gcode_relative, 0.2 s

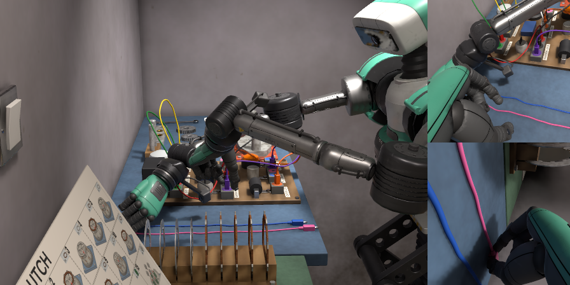R 733 127 6, 76 3 -65, -4 100 0, 1, tips 15 35 124, 16 59 125, 6 44 66, -10 42 59, -22 41 53. L 502 163 133, -29 -23 -93, -64 77 1, 17, tips 15 -25 124, 15 -69 125, 6 -44 74, -10 -40 66, -22 -39 60. Base. Camera 514 1379 591, 1 -96 -29, -100 -1 -2

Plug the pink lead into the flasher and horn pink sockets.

T1 G91 G1 X-2.9 Y-0.5 Z21.3 A0.0 B0.0 C-2.5 S0.0
T2 G91 G1 X2.1 Y-0.8 Z-2.2 A0.0 B0.0 C0.0 S16.9
